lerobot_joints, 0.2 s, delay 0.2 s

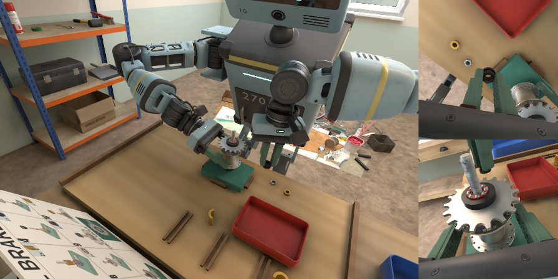R joints 119 45 -105 122 -40 14 -63, 413 16 89, -2 94 -34, 100 2 0, 74. L joints 145 34 -102 118 -71 83 110, 418 118 129, -1 0 -100, 49 -87 -1, 16. Torso joints 360. Base. Camera 874 200 495, -70 -40 -59, -53 84 6
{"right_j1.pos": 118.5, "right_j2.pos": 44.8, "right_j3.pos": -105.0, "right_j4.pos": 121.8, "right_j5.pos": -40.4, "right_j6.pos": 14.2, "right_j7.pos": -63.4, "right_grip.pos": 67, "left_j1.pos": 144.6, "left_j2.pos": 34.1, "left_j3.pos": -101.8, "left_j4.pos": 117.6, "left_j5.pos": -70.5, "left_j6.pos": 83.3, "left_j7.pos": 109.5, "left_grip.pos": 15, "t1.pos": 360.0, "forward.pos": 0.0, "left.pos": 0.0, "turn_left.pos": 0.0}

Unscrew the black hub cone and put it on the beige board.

{"right_j1.pos": 119.0, "right_j2.pos": 44.6, "right_j3.pos": -105.6, "right_j4.pos": 121.8, "right_j5.pos": -39.2, "right_j6.pos": 13.9, "right_j7.pos": -64.4, "right_grip.pos": 67, "left_j1.pos": 137.2, "left_j2.pos": 38.8, "left_j3.pos": -106.7, "left_j4.pos": 121.6, "left_j5.pos": -81.0, "left_j6.pos": 78.6, "left_j7.pos": 97.9, "left_grip.pos": 0, "t1.pos": 360.0, "forward.pos": 0.0, "left.pos": 0.1, "turn_left.pos": 0.0}
